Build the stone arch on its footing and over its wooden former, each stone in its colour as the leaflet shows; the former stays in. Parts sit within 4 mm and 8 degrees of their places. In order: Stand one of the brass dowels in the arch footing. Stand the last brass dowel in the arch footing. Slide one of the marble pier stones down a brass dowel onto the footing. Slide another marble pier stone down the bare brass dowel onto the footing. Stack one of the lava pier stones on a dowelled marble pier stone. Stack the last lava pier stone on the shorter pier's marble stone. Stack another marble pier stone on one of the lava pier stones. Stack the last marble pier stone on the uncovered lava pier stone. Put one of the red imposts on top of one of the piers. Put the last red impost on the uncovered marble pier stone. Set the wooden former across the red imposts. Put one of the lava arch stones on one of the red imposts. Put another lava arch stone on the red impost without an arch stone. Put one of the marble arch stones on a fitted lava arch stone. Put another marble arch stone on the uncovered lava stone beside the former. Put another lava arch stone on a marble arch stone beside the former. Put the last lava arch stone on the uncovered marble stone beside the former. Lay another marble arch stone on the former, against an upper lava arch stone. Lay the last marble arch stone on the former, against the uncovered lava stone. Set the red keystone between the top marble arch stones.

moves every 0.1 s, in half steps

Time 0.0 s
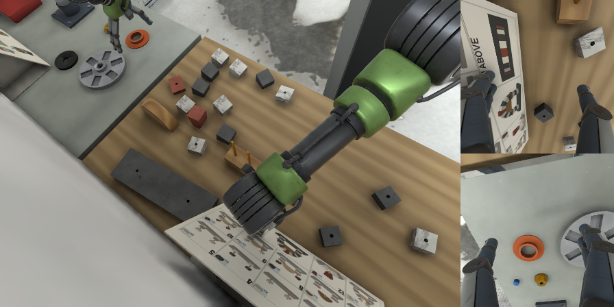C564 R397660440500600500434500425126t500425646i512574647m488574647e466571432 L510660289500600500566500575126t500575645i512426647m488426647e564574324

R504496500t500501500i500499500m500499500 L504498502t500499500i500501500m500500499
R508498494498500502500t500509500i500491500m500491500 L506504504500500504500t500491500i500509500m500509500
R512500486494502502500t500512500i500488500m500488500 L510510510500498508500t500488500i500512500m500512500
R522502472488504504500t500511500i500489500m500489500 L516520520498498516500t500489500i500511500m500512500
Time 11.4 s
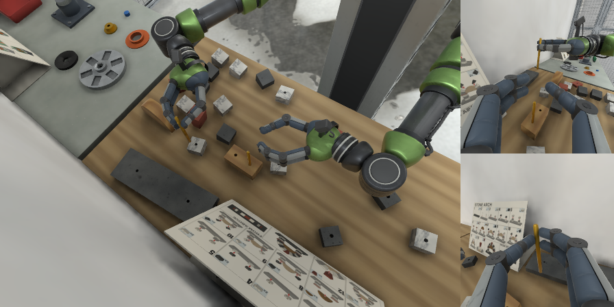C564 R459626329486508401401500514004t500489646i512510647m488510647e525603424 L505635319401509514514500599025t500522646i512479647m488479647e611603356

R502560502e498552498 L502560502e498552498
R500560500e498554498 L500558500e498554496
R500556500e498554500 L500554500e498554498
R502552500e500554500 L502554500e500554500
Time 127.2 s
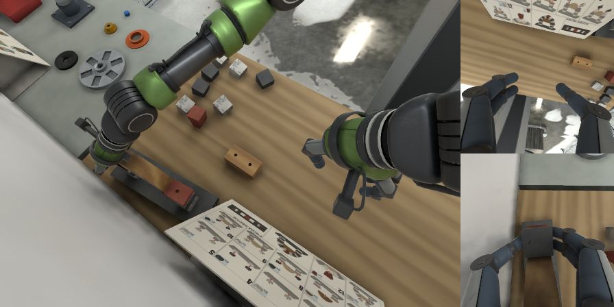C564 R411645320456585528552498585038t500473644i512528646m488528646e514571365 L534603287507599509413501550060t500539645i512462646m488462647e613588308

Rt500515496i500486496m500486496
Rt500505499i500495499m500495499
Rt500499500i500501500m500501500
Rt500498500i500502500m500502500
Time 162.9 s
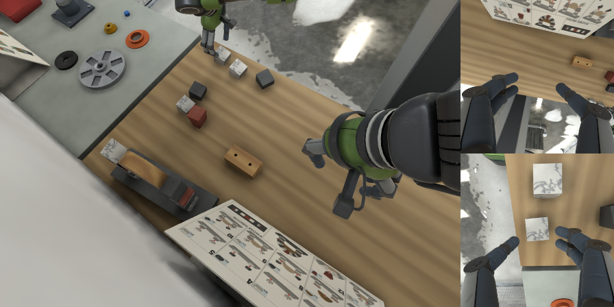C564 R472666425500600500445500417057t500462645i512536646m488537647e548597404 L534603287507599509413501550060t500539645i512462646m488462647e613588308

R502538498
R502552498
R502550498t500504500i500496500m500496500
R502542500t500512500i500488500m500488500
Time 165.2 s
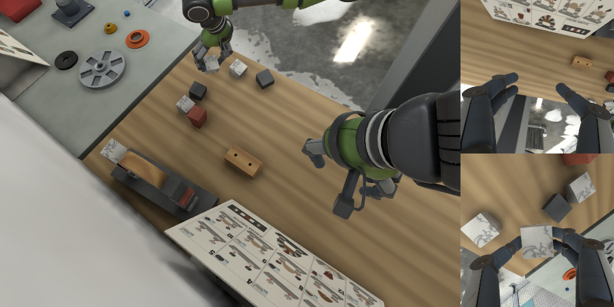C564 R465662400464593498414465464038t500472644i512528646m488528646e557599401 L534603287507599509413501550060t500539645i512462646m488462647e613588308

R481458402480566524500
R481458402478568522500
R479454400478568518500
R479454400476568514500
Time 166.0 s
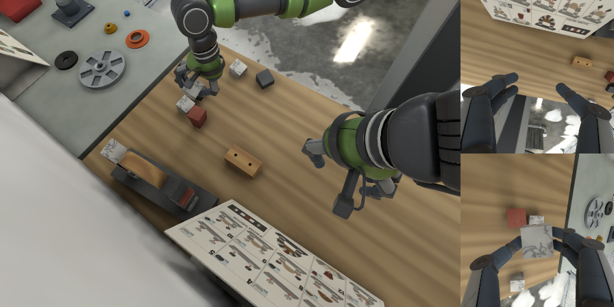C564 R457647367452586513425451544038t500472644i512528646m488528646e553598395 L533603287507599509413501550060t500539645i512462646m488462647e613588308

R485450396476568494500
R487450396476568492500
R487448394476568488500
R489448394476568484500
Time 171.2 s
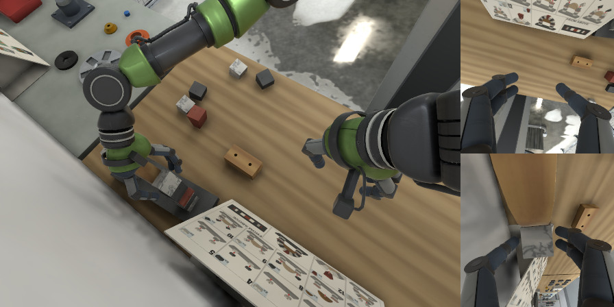C564 R447638299530594483551499586057t500462645i512536646m488537647e514571367 L534603287507599509413501550060t500539645i512462646m488462647e613588308

R488428526504486512500
R487434544510472524500
R487452562516460534500
R489470570519452540500
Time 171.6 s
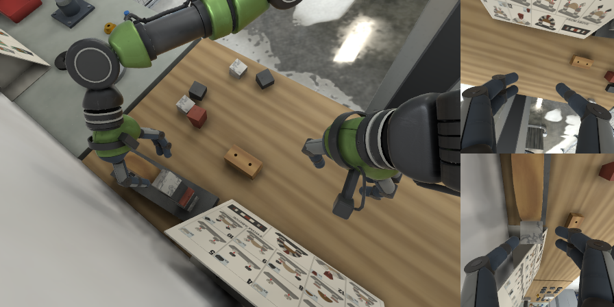C564 R444628305521597490540501592057t500462645i512536646m488537647e515574370 L534603287507599509413501550060t500539645i512462646m488462647e613588308

R491486572521448540500
R493496574522446538500
R495502572522444536500
R499506572524442534500
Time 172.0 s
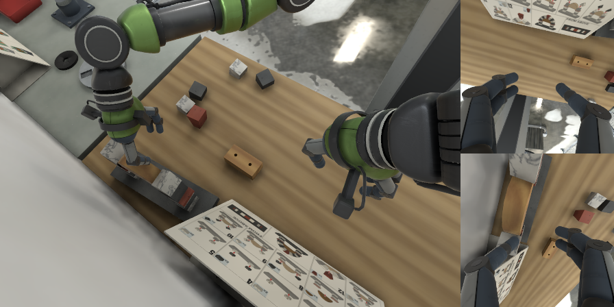C564 R442626318498600505510495599057t500462645i512536646m488537647e520580374 L534603287507599509413501550060t500539645i512462646m488462647e613588308

R501514570524442532500
R503518570524442530500
R503524568524440526500
R505528568526438524500
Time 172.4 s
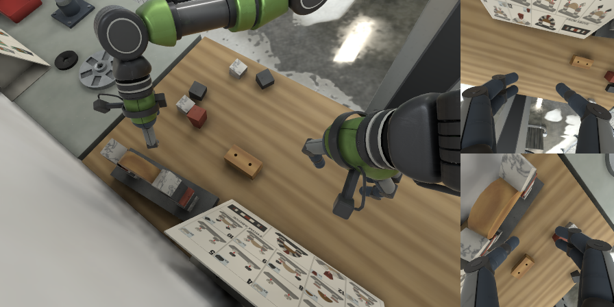C564 R441629328479597514482482597057t500462645i512536646m488537647e527585378 L534603287507599509413501550060t500539645i512462646m488462647e613588308

R507532566526438522500
R509536566526438520500
R509538564526438516500
R511540564528436514500
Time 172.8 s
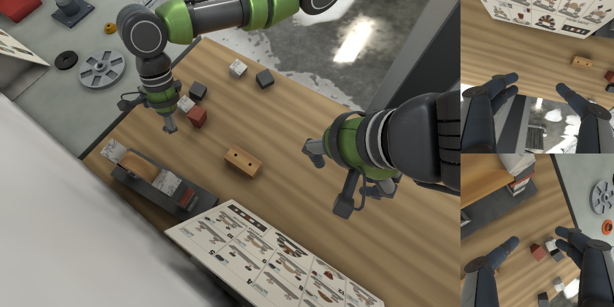C564 R441636341459590517450462578057t500462645i512536646m488537647e533590383 L534603287507599509413501550060t500539645i512462646m488462647e613588308

R511540564528436512500
R513540562526434508500
R515538560526434504500
R515538560524434502500
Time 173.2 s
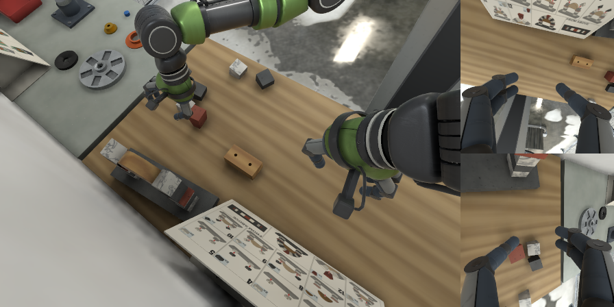C564 R442642352448585513428449547057t500462645i512536646m488537647e538593387 L534603287507599509413501550060t500539645i512462646m488462647e613588308

R515536560524434500500
R515534558524434496500
R517532558524434492500
R517532556524436490500
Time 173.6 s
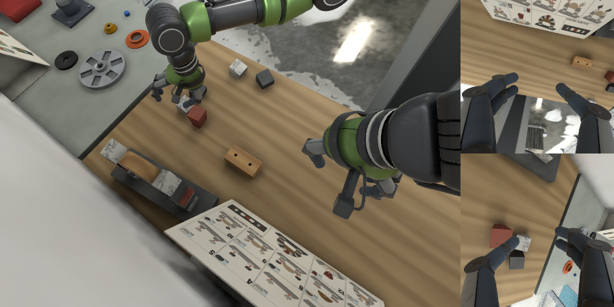C564 R444649362447585504416447508057t500462645i512536646m488537647e541595391 L534603287507599509413501550060t500539645i512462646m488462647e613588308

R517530556524436486500
R517528554522436482500
R517526554522436480500
R517524552520436478500
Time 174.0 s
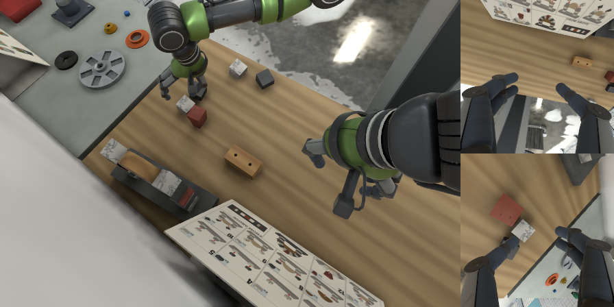C564 R447654371455589496416456469057t500462645i512536646m488537647e540595393 L534603287507599509413501550060t500539645i512462646m488462647e613588308

R517522552520438474500
R515520550520438472500
R515518548520440470500
R513518546520440468500
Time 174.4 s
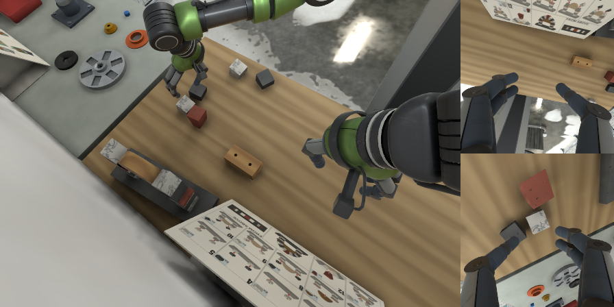C564 R449659379472596492428474436057t500462645i512536646m488537647e536593393 L534603287507599509413501550060t500539645i512462646m488462647e613588308

R513518546520442468500
R513520544518444466500
R510526538516454472500
R508528528512464478500
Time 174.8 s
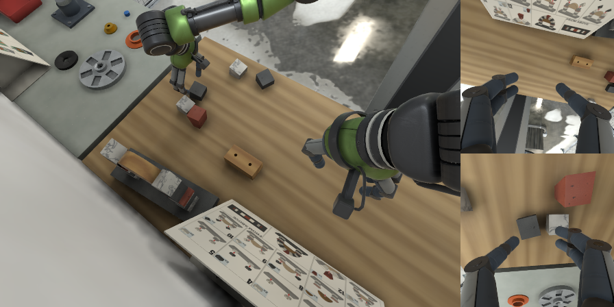C564 R451663387493600497450493414057t500462645i512536646m488537647e530590393 L534603287507599509413501550060t500539645i512462646m488462647e613588308

R508524518508478486500
R506514508504486492500
R506506504
hold
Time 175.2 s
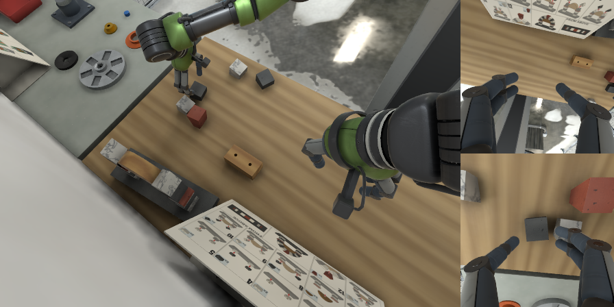C564 R452666389500600499459499409057t500462645i512536646m488537647e527588392 L534603287507599509413501550060t500539645i512462646m488462647e613588308

hold
hold
R502498500
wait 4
R504502500t500502500i500498500m500498500
R504508502t500507499i500495500m500495500
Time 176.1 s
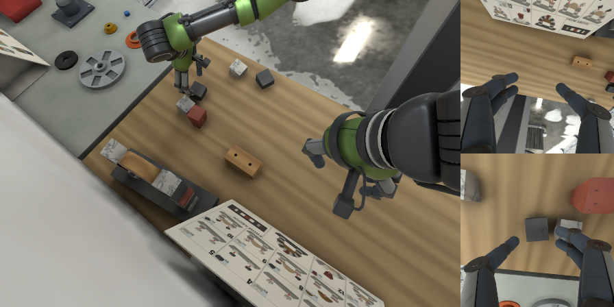C564 R452666389500600500459499409057t500462645i512536646m488537647e527588392 L534603287507599509413501550060t500539645i512462646m488462647e613588308

R504514502t500503500i500498500m500498500
R502516502t500511498i500491499m500491499
R502520502t500499500i500500501m500499500
R502520502t500495500i500504500m500503500
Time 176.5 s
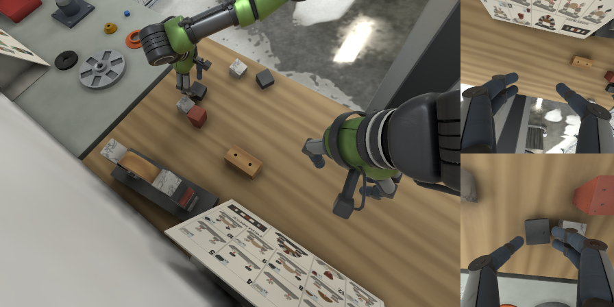C564 R452670389500600500459499409043t500470644i512530646m488530646e526588392 L534603287507599509413501550060t500539645i512462646m488462647e613588308

R504516500t500492501
Ri500504500
R504500500m500502500
Rt500497500i500503500m500505500
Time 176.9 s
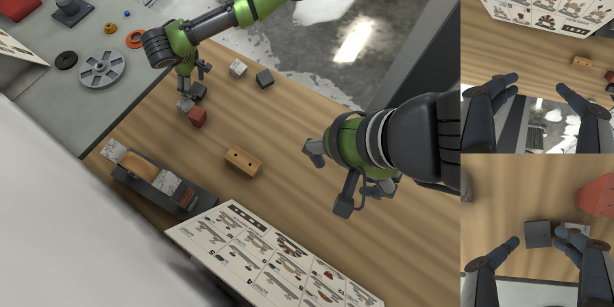C564 R452672389500600499459499409055t500463645i512536647m488534646e525587392 L534603287507599509413501550060t500539645i512462646m488462647e613588308

Ri500503500m500506500
Rm500507500
hold
Rt500496500i500504500m500508500
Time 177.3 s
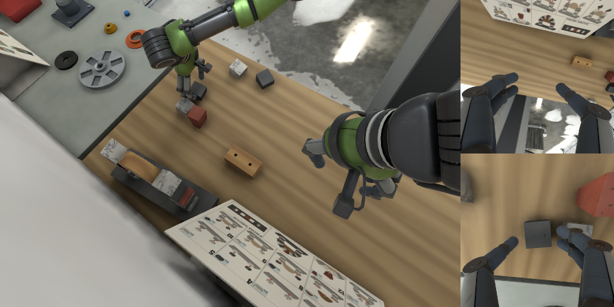C564 R452672390500600500459499409062t500460645i512539646m488540646e526587392 L534603287507599509413501550060t500539645i512462646m488462647e613588308

Ri500503500
Rm500506500
hold
Rt500497500i500504500m500505500
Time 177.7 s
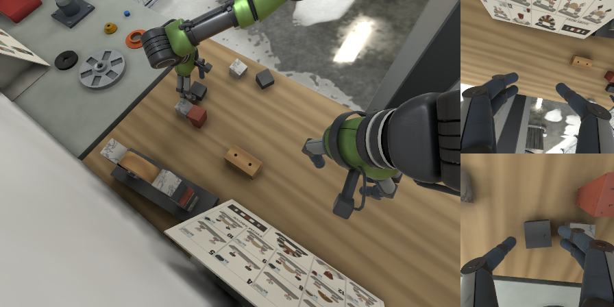C564 R452672390500600500459499409069t500457645i512541646m488545646e526587392 L534603287507599509413501550060t500539645i512462646m488462647e613588308

hold
Ri500503500
hold
Rt500497500i500503500m500504500
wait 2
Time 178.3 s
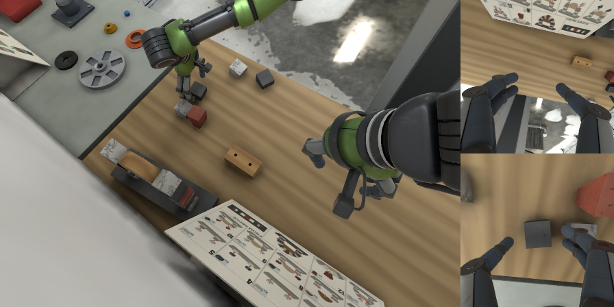C564 R452672390500600500459499409078t500452645i512547646m488548646e526587392 L534603287507599509413501550060t500539645i512462646m488462647e613588308

hold
Rt500496500i500504500m500506500
hold
Rm500506500
Rt500499500i500501500
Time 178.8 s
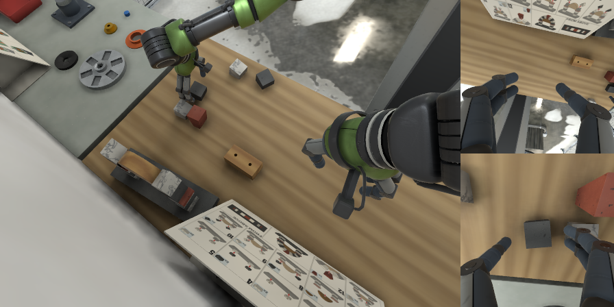C564 R452672390500600499459499409085t500449645i512550647m488552647e526588392 L534603287507599509413501550060t500539645i512462646m488462647e613588308

Rt500497500i500503500m500506500
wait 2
Rm500502500
hold
Rm500501500
R502498500m500500499
hold
Rm500499499
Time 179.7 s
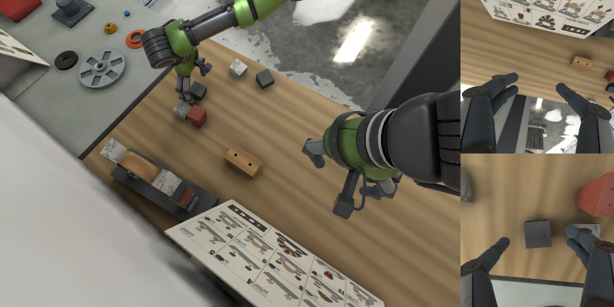C564 R452672389500600499459499409091t500446645i512553647m488555646e525587392 L534603287507599509413501550060t500539645i512462646m488462647e613588308

Rm500498500
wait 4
Rt500503500i500498500m500497500
Rt500508501i500494501m500494501
Rt500504500i500497500m500497500
Rt500499500i500499500m500499500
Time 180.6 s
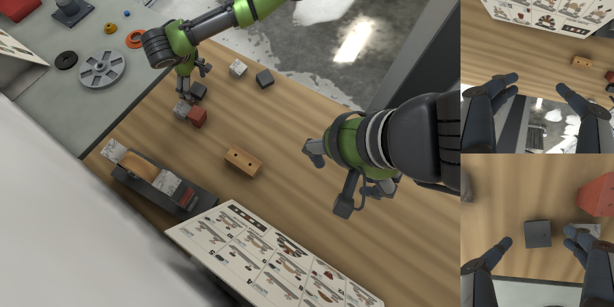C564 R452672389500600500459499409081t500451646i512549647m488550647e525587392 L534603287507599509413501550060t500539645i512462646m488462647e613588308

Rt500501500i500500499m500499500
Rt500506500i500496500m500495500
Rt500501500i500499500m500499500
Rt500508500i500493500m500493500
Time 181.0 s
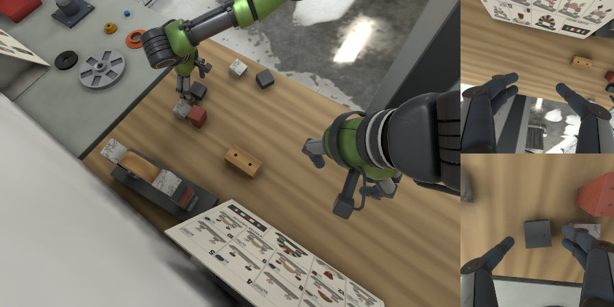C564 R452672389500600500459499409077t500453646i512547647m488547647e525587392 L534603287507599509413501550060t500539645i512462646m488462647e613588308

Rt500501500i500498500m500498500
Rt500507500i500495500m500495500
Rt500501500i500498500
Rt500504500i500496500m500496500
Rt500501500m500497500
Rt500505499i500496500m500496500
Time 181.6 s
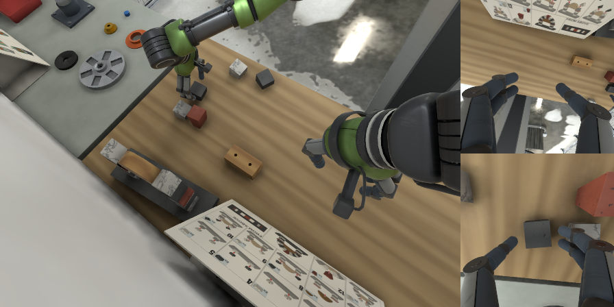C564 R452672389500600500459499409064t500459646i512541647m488541647e525587392 L534603287507599509413501550060t500539645i512462646m488462647e613588308

R502498498502502498500t500512498i500492499m500492499
Rt500502500i500499500m500499500
R502504498t500508499i500492499m500492499
R504514500500500500500t500496501i500500501m500500501
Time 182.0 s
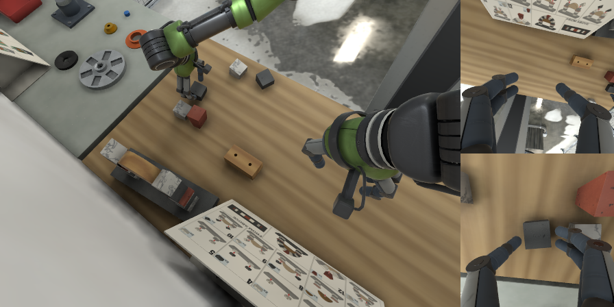C564 R452672389501600500458501409051t500467645i512535646m488535646e524587391 L534603287507599509413501550060t500539645i512462646m488462647e613588308

R504524500
R504530502
R502524502t500497500i500501500m500501500
R502514502
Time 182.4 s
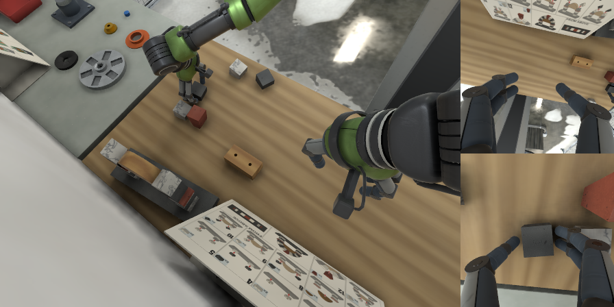C564 R452677389501600500459501409057t500462645i512536647m488536647e522585391 L534603287507599509413501550060t500539645i512462646m488462647e613588308

R502504500
hold
Rt500509500i500491500m500491500
Rt500512500i500488500m500488500
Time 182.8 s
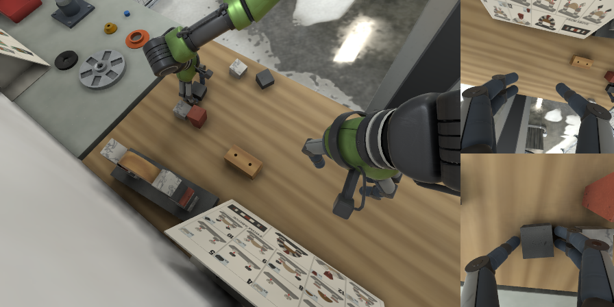C564 R452678389501600500459500409050t500466645i512533647m488533647e521585391 L534603287507599509413501550060t500539645i512462646m488462647e613588308

Rt500512500i500489500
Rt500506499i500495499m500495499
Rt500512496i500490497m500490497
Rt500520493i500484495m500484495
Rt500521493i500483495m500483495
Rt500522492i500481494m500481494
hold
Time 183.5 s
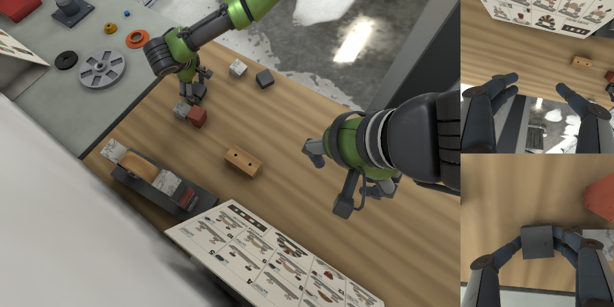C564 R452678389501600500459500409038t500472645i512528647m488528647e521585391 L534603287507599509413501550060t500539645i512462646m488462647e613588308

hold
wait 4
R500474500500506504500
R498454500498514506500
R492446500496532514500
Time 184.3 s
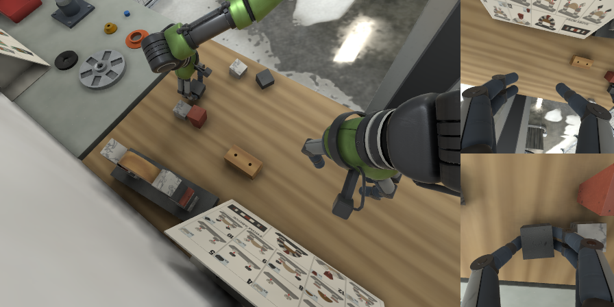C564 R451674389498600500454499411038t500473645i512528647m488528647e523586391 L533603287507599509413501550060t500539645i512462646m488462647e613588308

R488452502494548520500
R486460502494560524500
R484466502494566524500
R484470500494568524500
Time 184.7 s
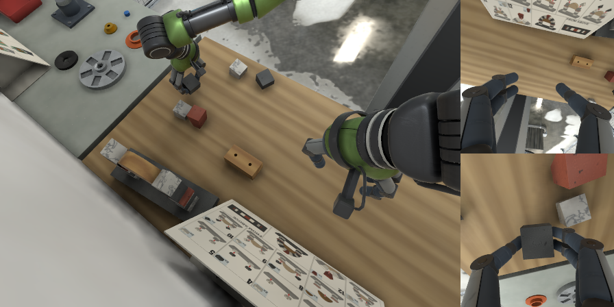C564 R448667389484599500428488432038t500473645i512528647m488528647e527588393 L534603287507599509413501550060t500539645i512462646m488462647e613588308

R482472498494570524500
R484472494494570522500
R486472490494570520500
R486470484494570518500
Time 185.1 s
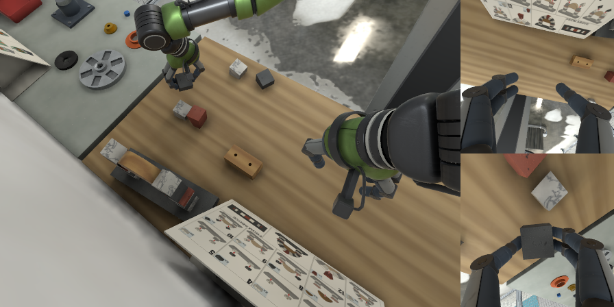C564 R445663388473596506409476467038t500473645i512528647m488528647e528589394 L533603287507599509413501550060t500539645i512462646m488462647e613588308

R486468480494570516500
R484466474492570514500
R486464470492570512500
R488462466492572510500
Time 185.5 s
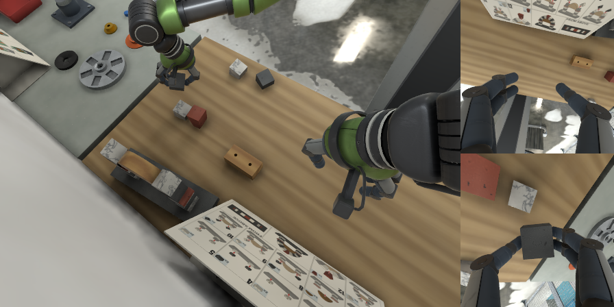C564 R441658384469594514406468507038t500473645i512528647m488528647e527589394 L534603287507599509413501550060t500539645i512462646m488462647e613588308

R488460462492572506500
R489456460490572504500
R489454456488572500500
R493450452488572498500
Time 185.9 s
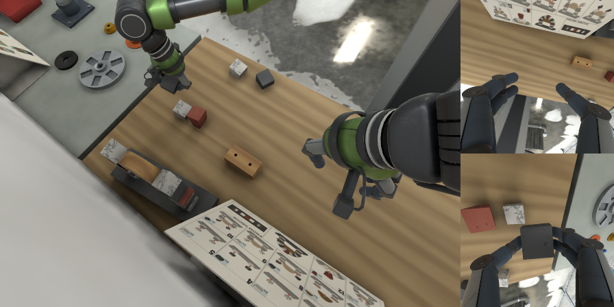C564 R439651377475594521418468547038t500473645i512528647m488528647e524587392 L534603287507599509413501550060t500539645i512462646m488462647e613588308

R493446448488572494500
R497444446488570492500
R499442442486570488500
R499438438486570486500
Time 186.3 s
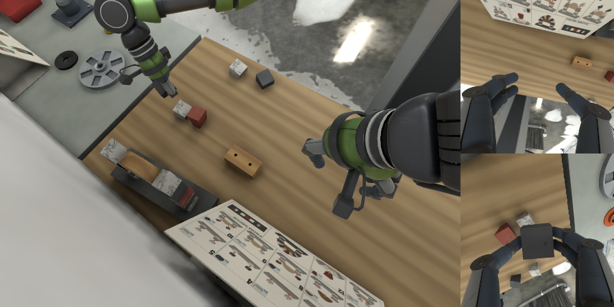C564 R438642368489597522443476579038t500473645i512528647m488528647e520584390 L533603287507599509413501550060t500539645i512462646m488462647e613588308

R501436436486568482500
R503432432484568478500
R505430430484566476500
R505428426484566472500
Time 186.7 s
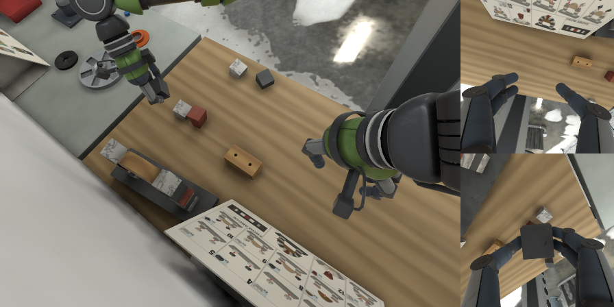C564 R439631356509599514477489597038t500473644i512528647m488528647e514579387 L533603287507599509413501550060t500539645i512462646m488462647e613588308

R507426422484564470500
R507424422484562466500
R509422420484560462500
R507420420481558460500
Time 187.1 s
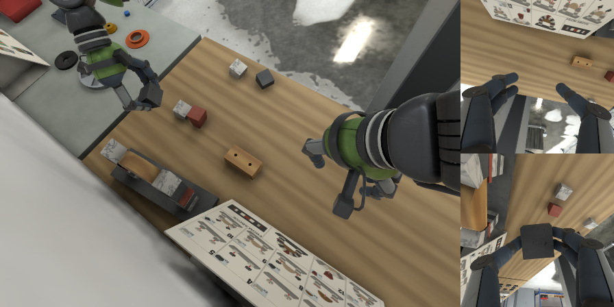C564 R440619342531595497512499599038t500473644i512528647m488528647e509574385 L534603287507599509413501550060t500539645i512462646m488462647e613588308

R509420420481556458500
R509422422483554456500
R509424426483550456500
R507434440486540462500
